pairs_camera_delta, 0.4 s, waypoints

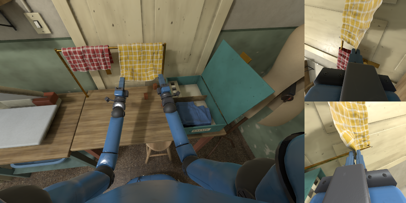R 54 -162 780, -23 -93 28, 8 -31 -95, 11. L -191 -141 765, 4 -96 29, 2 29 96, 2. Base. Head -6 53. Camera 829, 0 -61 -79

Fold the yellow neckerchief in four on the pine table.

R: position x=+3 y=+17 z=-16 rotation rx=-14.0 ry=+2.4 rz=-2.6 grip=-9 | L: position x=+2 y=+17 z=-17 rotation rx=-14.4 ry=-0.5 rz=+0.8 grip=-1
